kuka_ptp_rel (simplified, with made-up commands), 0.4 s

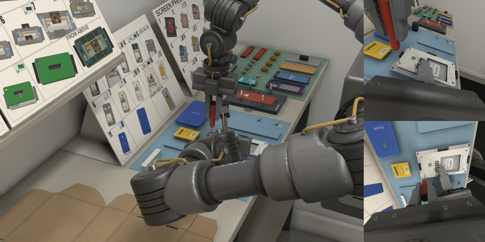R joints 110 26 -118 110 -66 11 75, 498 -198 106, 0 0 -100, -99 -11 0, 14. L joints 63 7 -99 98 -9 -23 -112, 440 -209 34, 19 -88 -42, -98 -21 0, 0. Torso joints 703. Base. Camera 17 1048 823, 36 -79 -49, -90 -43 4

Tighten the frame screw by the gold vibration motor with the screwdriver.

R: PTP_REL {A1 1.60, A2 -0.68, A3 -2.43, A4 0.07, A5 2.27, A6 0.93, A7 -44.84}
R: GRIP(0.3)
L: PTP_REL {A1 0.01, A2 0.04, A3 0.00, A4 0.08, A5 0.01, A6 -0.04, A7 0.00}
L: GRIP(0.1)
